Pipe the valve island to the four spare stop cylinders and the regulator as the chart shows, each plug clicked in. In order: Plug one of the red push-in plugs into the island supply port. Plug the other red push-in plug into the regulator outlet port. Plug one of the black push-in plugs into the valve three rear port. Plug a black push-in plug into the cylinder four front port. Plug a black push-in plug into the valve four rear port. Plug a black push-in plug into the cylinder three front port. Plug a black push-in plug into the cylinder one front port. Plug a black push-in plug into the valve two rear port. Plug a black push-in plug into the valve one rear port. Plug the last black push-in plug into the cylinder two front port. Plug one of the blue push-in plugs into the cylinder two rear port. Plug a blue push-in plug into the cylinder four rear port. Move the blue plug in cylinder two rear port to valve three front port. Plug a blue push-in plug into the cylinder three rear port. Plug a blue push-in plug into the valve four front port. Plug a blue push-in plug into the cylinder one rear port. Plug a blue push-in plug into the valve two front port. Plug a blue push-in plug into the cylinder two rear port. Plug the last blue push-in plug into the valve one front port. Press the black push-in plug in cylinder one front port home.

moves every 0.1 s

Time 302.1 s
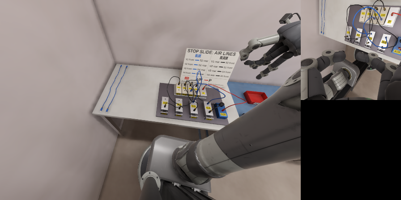C557 R598566338446582518584554506022t500476658i530625657m500522660r470625657e561521263 E513557

R485497478504482498500
R483499480504482499500
R480502482504482499500
R478504484504481499500
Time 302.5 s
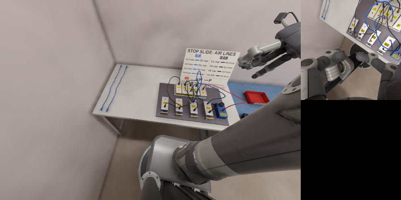C557 R590566330444582510580550533022t500476658i530625657m500522660r470625657e555520259 E513557

R476506486504481500500
R474508487504482501500
R472510489504482501500
R469511490504483501500
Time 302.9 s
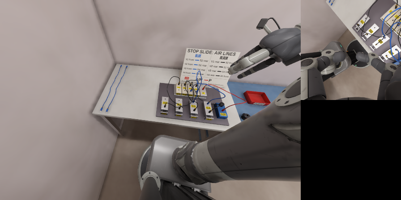C557 R578569324442581500567548557022t500476658i530625657m500522660r470625657e549519255 E513557

R468513492504483502500
R466515493504482502500
R465517495504482503500
R463518496504482503500
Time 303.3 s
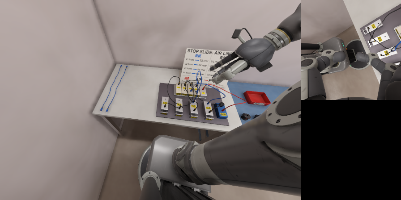C557 R563576321440579490547546576022t500476658i530625657m500522660r470625657e544518251 E513557

R461519498503483503500
R460521499503483503500
R459522499503483504500
R459523499503483504500
